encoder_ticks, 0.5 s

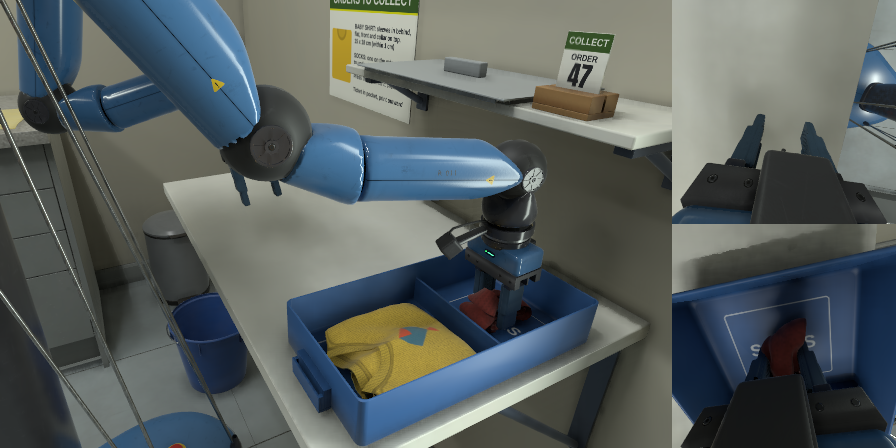R joints 1 29 56 1 -81 -12, 615 -220 840, 6 1 -100, 19 -98 0, 36. L joints -17 -22 130 7 -95 -66, 322 117 926, 19 -17 -97, -98 -12 -17, 50. Torso joints 764. Base. Camera 222 -693 1257, 26 86 -44, 96 -29 1
2057,2379,2682,2056,1121,1910,36,1859,1793,3532,2122,970,1296,50,764,0,0,2048

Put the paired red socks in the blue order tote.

2059,2381,2676,2058,1122,1909,56,1859,1793,3533,2123,970,1295,50,763,0,0,2048
